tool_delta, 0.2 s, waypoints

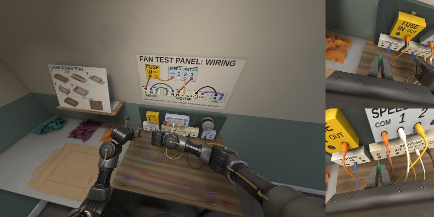R 1 645 488, 13 71 70, 99 -1 -17, 10. L -177 586 465, 12 71 69, 99 0 -17, 10. Base. Head 0 40. Camera 1643, 0 64 77, 100 0 0

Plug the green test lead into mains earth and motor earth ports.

R475500571500500501490 L507500507500500499490 B501500501
